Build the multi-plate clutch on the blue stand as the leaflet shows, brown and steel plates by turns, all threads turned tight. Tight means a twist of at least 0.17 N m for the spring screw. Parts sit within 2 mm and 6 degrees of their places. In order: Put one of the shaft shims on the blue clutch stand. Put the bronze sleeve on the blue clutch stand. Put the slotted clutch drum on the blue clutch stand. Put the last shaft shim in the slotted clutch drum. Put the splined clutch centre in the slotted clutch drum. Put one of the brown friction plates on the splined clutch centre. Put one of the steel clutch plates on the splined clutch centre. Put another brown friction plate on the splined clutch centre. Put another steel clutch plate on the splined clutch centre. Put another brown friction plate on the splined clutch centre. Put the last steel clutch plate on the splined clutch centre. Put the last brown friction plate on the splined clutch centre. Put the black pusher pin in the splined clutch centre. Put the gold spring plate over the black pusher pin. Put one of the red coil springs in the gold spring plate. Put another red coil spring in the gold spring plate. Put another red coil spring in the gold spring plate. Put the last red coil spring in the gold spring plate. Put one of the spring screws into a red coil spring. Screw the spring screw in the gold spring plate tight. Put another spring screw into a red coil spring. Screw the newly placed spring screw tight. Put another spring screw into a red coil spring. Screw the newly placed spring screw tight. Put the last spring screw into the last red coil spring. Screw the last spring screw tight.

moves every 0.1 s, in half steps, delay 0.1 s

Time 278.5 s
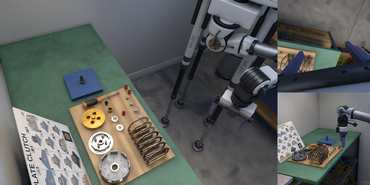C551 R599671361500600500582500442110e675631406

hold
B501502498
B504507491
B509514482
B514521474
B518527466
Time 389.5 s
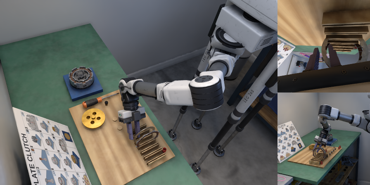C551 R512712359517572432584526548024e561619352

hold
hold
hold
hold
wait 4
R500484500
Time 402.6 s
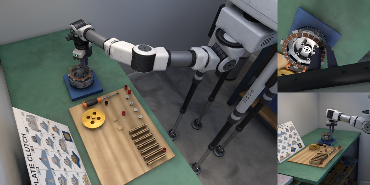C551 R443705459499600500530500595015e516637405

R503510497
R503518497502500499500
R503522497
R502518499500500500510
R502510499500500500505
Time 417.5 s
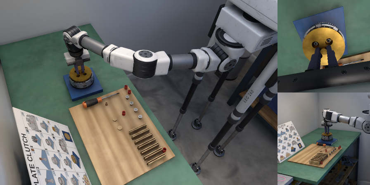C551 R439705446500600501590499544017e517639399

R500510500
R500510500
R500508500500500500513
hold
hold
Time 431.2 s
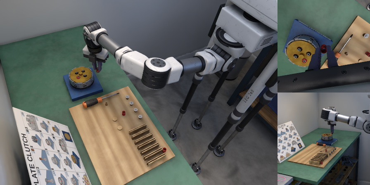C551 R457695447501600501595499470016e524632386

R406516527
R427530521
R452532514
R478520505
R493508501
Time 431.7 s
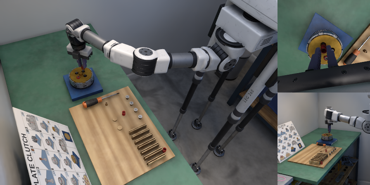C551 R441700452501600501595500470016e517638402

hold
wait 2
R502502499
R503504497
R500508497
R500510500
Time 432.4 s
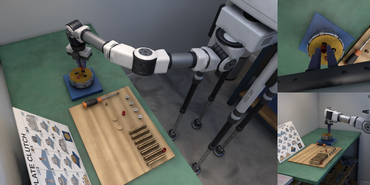C551 R442701452500600501595500470016e517638401

R500512500
R500512500
R500512500
R500510500
R500510500
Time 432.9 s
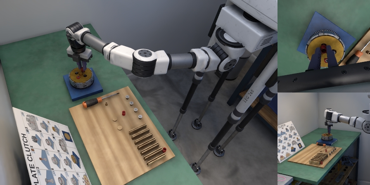C551 R442704452500600501595500470016e517639401

R500512500
R500512500
R500512500
R500512500
R500512500500500500510
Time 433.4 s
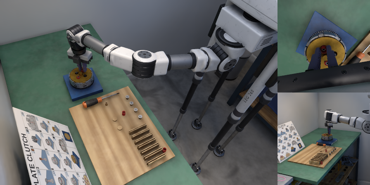C551 R441707452500600501595500470016e517641401

R500506500500500500508
R500502500
hold
hold
hold
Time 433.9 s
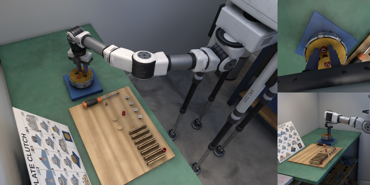C551 R442708452500600501595500470024e516641401

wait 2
R500488500
R505476496500498500504
R524468478500494500500
R547472456500490500500
R565482437500488500500
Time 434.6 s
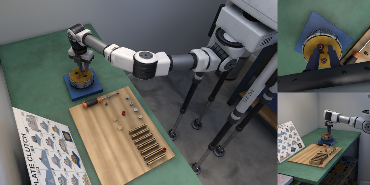C551 R446703447500600500596500474024e519637394

R577496430500486500500
R580512427499484498500
R578522428500484497500
R578528428500484497500
R577532430502484499500
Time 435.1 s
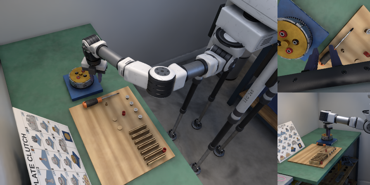C551 R466706429500600500599500487028e534635370

R577532430500486500500
R577532430500486500500
R577528430499486498500
R577528430500484497500
R576524428502484499500
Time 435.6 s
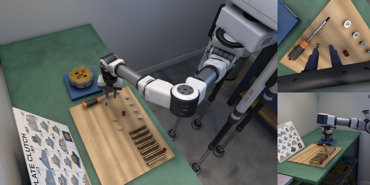C551 R485713411500600500600500500028e553635353

R574522432500486500500
R558522448500488500500
R537524467499492498500
R517516483
hold
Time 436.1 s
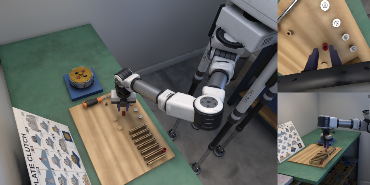C551 R498719399500600500600500509028e567635345

R500500500500500500500
hold
hold
R500508500
R502516499
R500520500
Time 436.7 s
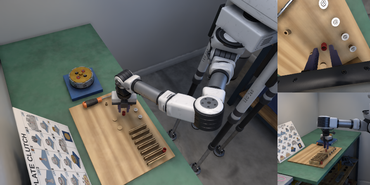C551 R498721399500600500600500509028e567636345

R500518500
R500512500
hold
hold
R500500500501500502472
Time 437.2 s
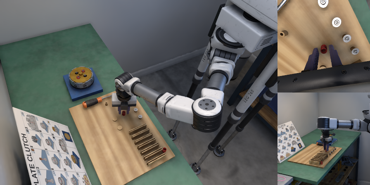C551 R498723398500600500600500509028e566638345

hold
hold
hold
hold
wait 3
R492482506500496500500
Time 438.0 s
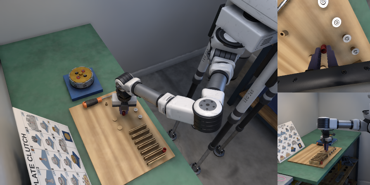C551 R498723398499600500600500509016e567638345

R481464515499490498500
R457458535499474498500
R436464555500460500500
R424468565500452500500
R424464565500450500500
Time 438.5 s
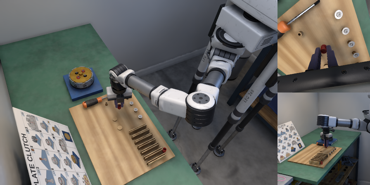C551 R488715407500600500595500530016e554634352

R424460565500450500500
R424458565500452500500
R424456565498452501500
R425458563498452501500
R424462565500452503500
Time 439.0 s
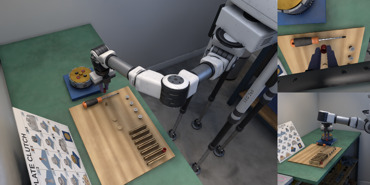C551 R469704424501600500573500568016e536631369

R422468566500452503500
R421478567500450500500
R422490566500452500500
R439506552498462501500
R459514536500474503500
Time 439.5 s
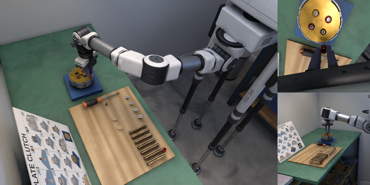C551 R449699441501600500538500592016e522632391

R480512516
R494506505501496502500
hold
hold
hold
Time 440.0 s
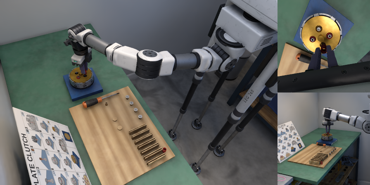C551 R445701444500600500530500595016e520633393

R499502496
R498504494
R496506495
R499510498
R500512500
R500512500
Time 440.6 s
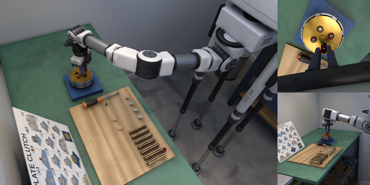C551 R445702444500600500530500595016e520634393

R500510500
R500512500
R500512500
R500512500
R500510500
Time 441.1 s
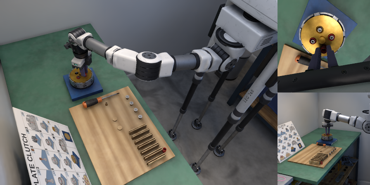C551 R445705444500600500530500595016e520635393

R500512500
R500512500
R500510500500500500510
R500506500500500500508
hold
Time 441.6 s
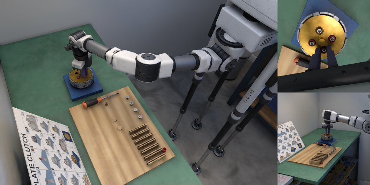C551 R445708444500600500530500595016e520637393

hold
hold
hold
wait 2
R500488500
R505476496500502500504
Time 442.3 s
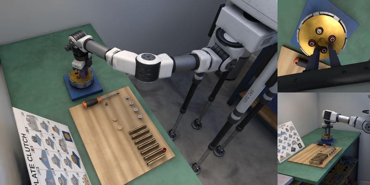C551 R445708444500600500530500595024e520637393

R523466481500514500500
R547466459500530500500
R566474441500542500500
R578486431499550498500
R584500429499554498500
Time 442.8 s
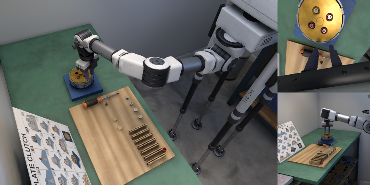C551 R455701434499600500551501586028e526631383

R586508428500554497500
R584514426502552499500
R583516427502552499500
R583516427499554498500
R584516429499554498500
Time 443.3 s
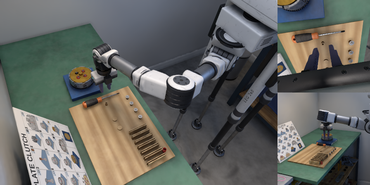C551 R479704414499600500587501549028e548630357

R583516427500552497500
R583518427502552499500
R583518427500552500500
R582516430499552498500
R582516430499554498500
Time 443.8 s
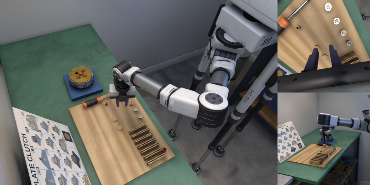C551 R500708395499600500600501504028e573631344

R581516429500554497500
R581516429502552499500e608512477
R581516429500552500500e613512483
R581516429500554500500
R581516429499554498500
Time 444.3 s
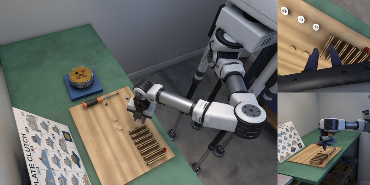C551 R521712376500600500591500458028e601633338

R581516429499552498500
R581516429500552500500
R581514429500554500500
R578512431499552498500
R561516445499540498500
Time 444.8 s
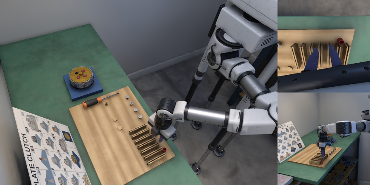C551 R543716358500600500562500421028e629633342

R541520464500526500500
R519514482500514500500
hold
R500500500
hold
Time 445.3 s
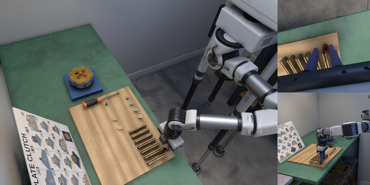C551 R548719353500600500551500414028e634634344

R500502500
R499508496
R498516491
R499520493
R499520496
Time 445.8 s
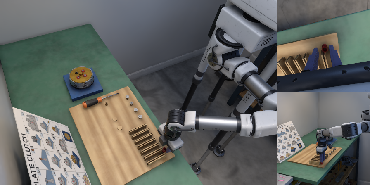C551 R548721352500600500551500414028e634635343

R500514500
hold
hold
R500500500500500500472
hold
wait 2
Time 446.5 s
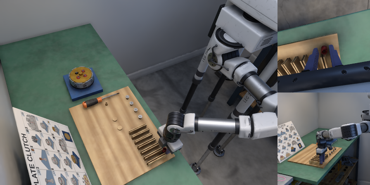C551 R548723352500600500551500414028e634636343

hold
hold
hold
hold
R500480500500494500500
R498462501500484500500
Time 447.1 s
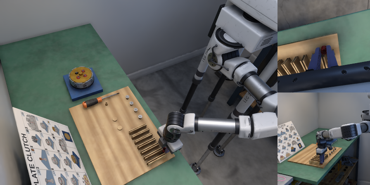C551 R548722352500600500553500415016e634636343

R488454510500466500500
R472460523500448500500
R447468543500444500500
R424476562500450500500
R414482572500458500500e396502477
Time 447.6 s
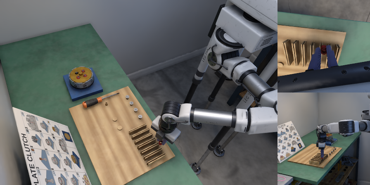C551 R538712360500600500581500442016e623631341

R413484574500460500500
R414484572500460500500
R414484572500460500500
R414484572501462502500
R413486571501462502500
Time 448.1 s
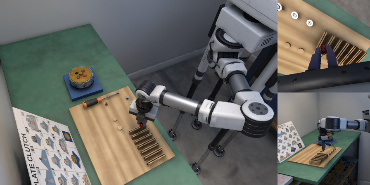C551 R515708379501600500596499474016e594630339

R413484571500462500500
R413484574500460500500
R413484574501460502500
R413484574501458502500
R413484571498456501500
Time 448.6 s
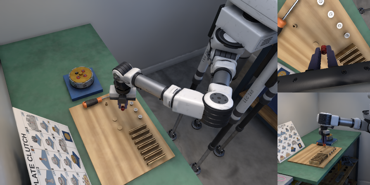C551 R493704398501600501600499509016e566629347

R412484572498454501500
R412486572500454500500
R412484572501452502500
R413484571500450503500
R414484572500450503500
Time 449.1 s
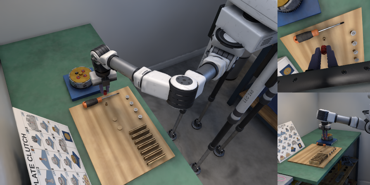C551 R470700417501600500587499550016e542628363

R413484574498450501500
R412486572500450500500
R410488573501450502500
R412492572500450503500
R412500572500450503500
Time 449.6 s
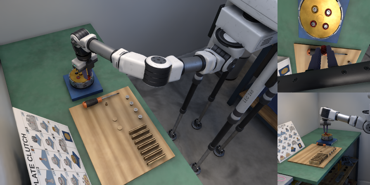C551 R447697436501600500557499582016e523630387

R415508569498452501500
R433518554498462501500
R455524537500476503500
R476518515500488503500
hold
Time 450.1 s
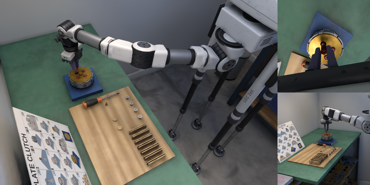C551 R433701449500600500531500595016e515637410

hold
hold
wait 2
R499502498
R499506498
R499510498
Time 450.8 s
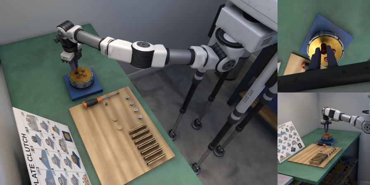C551 R433701448500600500530500595016e515637410

R500512500
R500512500
R500512500
R500516500
R500520500
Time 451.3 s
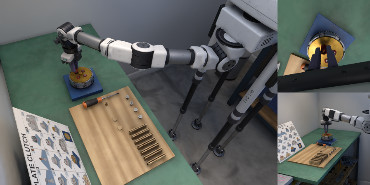C551 R432702448499600500530500595016e515638410

R500502500
hold
hold
hold
hold
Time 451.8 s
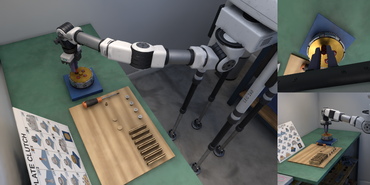C551 R432703448500600500530500595016e515638410

R500500500
hold
R501504502
R500506500
R500510500
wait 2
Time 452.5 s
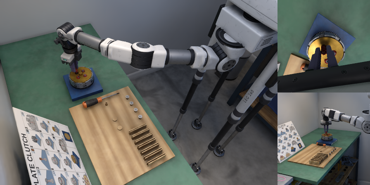C551 R432703448500600500530500595016e515638410

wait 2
R500508500
hold
R501508502
hold
R503510500
R502510499502500499500
hold
R500508497
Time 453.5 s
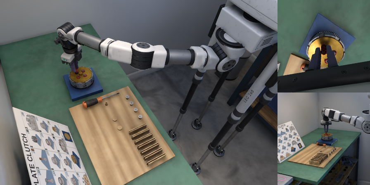C551 R433703448500600500530500595016e515638410

R500508497
R497510497
R496510498
hold
R497508500
R499508498
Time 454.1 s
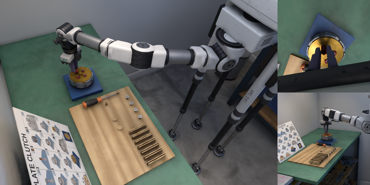C551 R432703448500600501530499595016e514638411

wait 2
R499510498
hold
R500510500
R500508503
R500510503
R501510504500498500500
R503508503
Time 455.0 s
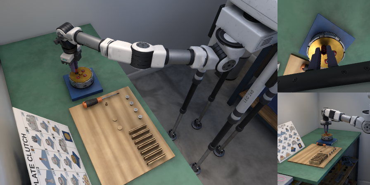C551 R432703448500600500530500595016e514638411

R503510500
R502510499
hold
R500508500
R501510502
R503510503
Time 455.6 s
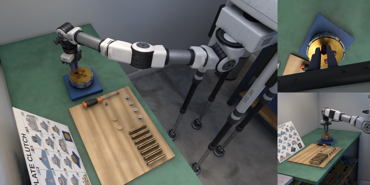C551 R432703448500600500529500596016e514638410

R505510503500502500500
R507508502
R502506499
R497502500
R497504500
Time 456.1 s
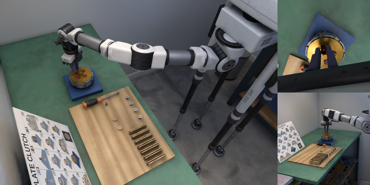C551 R433704449500600500530500595016e515638410

R497506500
R499510498
R500512500
hold
hold
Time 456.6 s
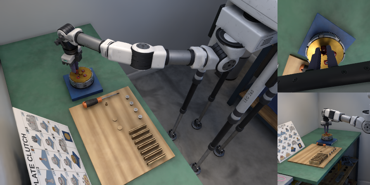C551 R433704449500600500530500595016e514639410

hold
R500512500499500498500
hold
R500510500
R500502500
hold
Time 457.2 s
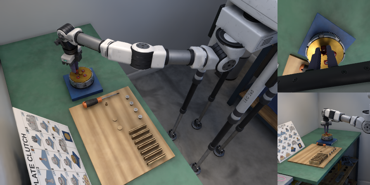C551 R433704449500600500530500595016e514639410

hold
hold
hold
hold
R498506501
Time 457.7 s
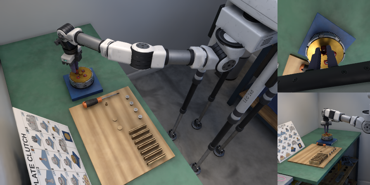C551 R433704449500600500530500595016e514639410

hold
R500508500
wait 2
R498508501
hold
R501508502
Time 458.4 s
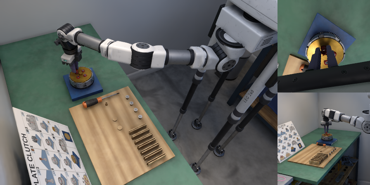C551 R433704449500600500530500595016e514639411

R502508499
hold
R499508498
hold
R497508497
